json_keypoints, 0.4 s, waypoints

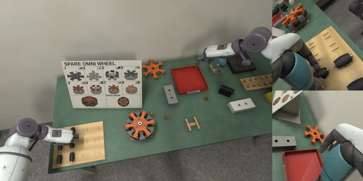R 779 -383 992, 1 0 -100, 77 64 1, 56, tips 22 6 153, 21 110 154, 9 54 92. L 720 421 811, 1 0 -100, 21 98 0, 9, tips 22 -37 153, 23 -79 155, 9 -54 93. Base. Camera 397 148 1687, 48 -16 -86, -36 -93 -3
{"right": {"points": [778.2, -383.4, 1112.2, 750.2, -407.1, 991.8, 808.7, -358.6, 992.7], "thumb": [21.7, 5.8, 153.2], "index": [21.2, 110.1, 154.5], "middle": [8.6, 54.3, 92.4]}, "left": {"points": [718.7, 420.9, 931.1, 722.8, 435.6, 811.1, 716.7, 407.0, 811.0], "thumb": [21.8, -37.2, 153.1], "index": [23.2, -79.3, 154.7], "middle": [9.0, -54.5, 92.9]}, "base": [0.0, 0.0, 0.000]}

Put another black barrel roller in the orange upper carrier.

{"right": {"points": [778.1, -383.3, 1111.9, 750.2, -406.8, 991.5, 808.5, -358.5, 992.3], "thumb": [21.8, 5.5, 153.2], "index": [21.2, 110.8, 154.4], "middle": [8.7, 54.3, 92.5]}, "left": {"points": [718.8, 421.1, 931.0, 721.9, 431.3, 811.1, 717.8, 411.7, 811.0], "thumb": [22.2, -44.1, 151.4], "index": [24.2, -72.1, 153.1], "middle": [9.0, -54.0, 90.4]}}
